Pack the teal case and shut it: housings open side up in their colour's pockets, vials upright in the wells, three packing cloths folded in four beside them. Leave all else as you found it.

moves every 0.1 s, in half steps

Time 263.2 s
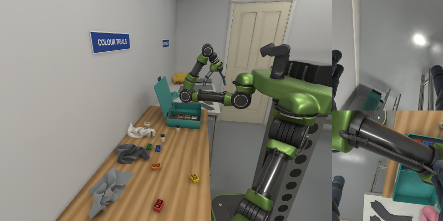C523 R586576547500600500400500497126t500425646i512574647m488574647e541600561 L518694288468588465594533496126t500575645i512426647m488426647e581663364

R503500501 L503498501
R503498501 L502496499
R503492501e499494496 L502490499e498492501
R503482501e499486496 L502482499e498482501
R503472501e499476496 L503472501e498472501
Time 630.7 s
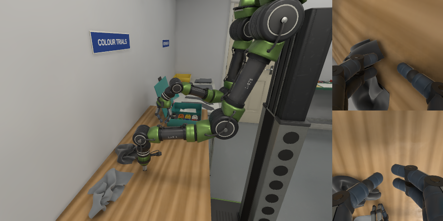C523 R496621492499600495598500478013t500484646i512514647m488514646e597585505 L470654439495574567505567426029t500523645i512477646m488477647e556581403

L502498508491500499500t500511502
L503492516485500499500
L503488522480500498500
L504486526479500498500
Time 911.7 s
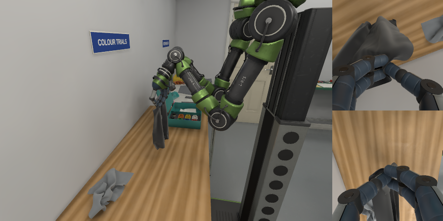C523 R497578496500600500598500478000t500497646i512504646m488505647e578581502 L488578452483598510430495429000t500504642i512492645m488492645e561581418

hold
hold
hold
hold
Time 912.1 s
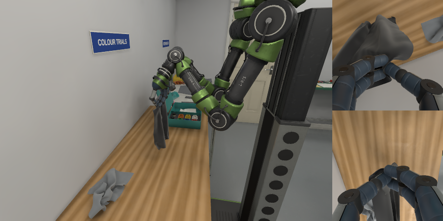C523 R497578496500600500598500478000t500497646i512504646m488505647e578581502 L488578452483598510430495429000t500504642i512492645m488492645e561581418

hold
hold
hold
hold
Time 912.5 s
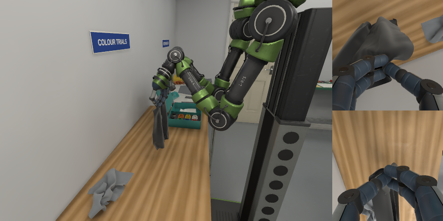C523 R497578496500600500598500478000t500497646i512504646m488505647e578581502 L488578452483598510430495429000t500504642i512492645m488492645e561581418

hold
hold
hold
hold
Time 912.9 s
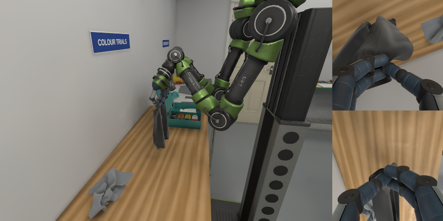C523 R497578496500600500598500478000t500497646i512504646m488505647e578581502 L488578452483598510430495429000t500504642i512492645m488492645e561581418

hold
hold
hold
hold
R503506497499502504500 L499492498501500502500
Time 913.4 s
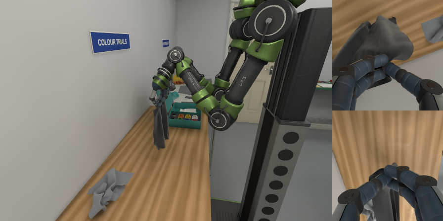C523 R497578496500600500598500478000t500497646i512504646m488505647e578581502 L488578452483598510430495429000t500504642i512492645m488492645e561581418

R505514494499502509500 L497486499501500504500
R505524488497504516500 L494478500502502508500
R503530484494504521500 L492474502503502510500
R505534482493504525500 L490472503504504511500
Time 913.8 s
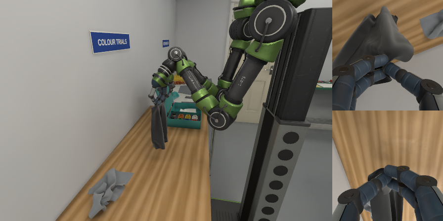C523 R497582494491600498597508476000t500497646i512504646m488505647e584582503 L486575453479597512430493429000t500504642i512493645m488492645e560580418

R504534480493504525500 L489470504504504511500
R502532479493506525500 L487470506504504511500
R501530477493506525500 L487470506503502510500
R498528475493506525500 L487470506503502510500
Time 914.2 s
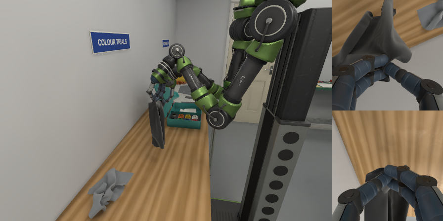C523 R497588490476597495594522472000t500497646i512504646m488505647e596585504 L484570454473595514429490430000t500504642i512493645m488492645e559580419

R500526475493504525500 L489470506505504509500
R500522475491506526500 L490472507505504509500
R500520475491508524500 L490472507502504506500
R500518473488508523500 L488472510501504504500
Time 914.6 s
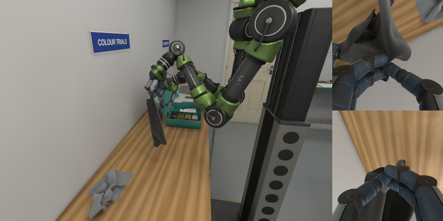C523 R496592486462592491588533468000t500497646i512504646m488505647e606585506 L481565455469594517428488432000t500504642i512493645m488492645e557579421

R497516472488508523500 L488472510501504504500
R495516470486508521500 L489472512501504504500
R494516468488508521500 L489472512
R493512466488508521500 L489472512499504504500
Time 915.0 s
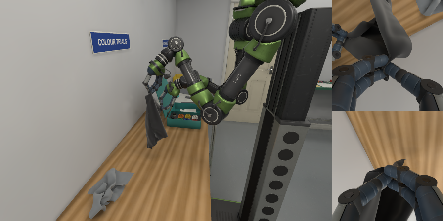C523 R495594482452587487583540462000t500497646i512504646m488505647e612585509 L479561457468593518427488433000t500504642i512493645m488492645e553577424

R493510466488508521500 L489474512
R495508470489508518500 L491476511
R497504476490506516500 L492482509501502502500
R498502486 L497488505
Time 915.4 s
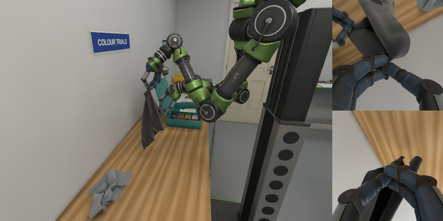C523 R493596477442580484576547455000t500497646i512503646m488505647e615585510 L477557459467593518426486434000t500504642i512493645m488492645e551575426

hold
R501500497
hold
hold
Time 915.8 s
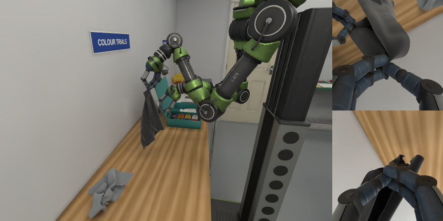C523 R493596476440579484575547454000t500497646i512503645m488505647e615585510 L477557460467593518425486435000t500504642i512493645m488492645e550575427

hold
hold
Ri500486493
hold
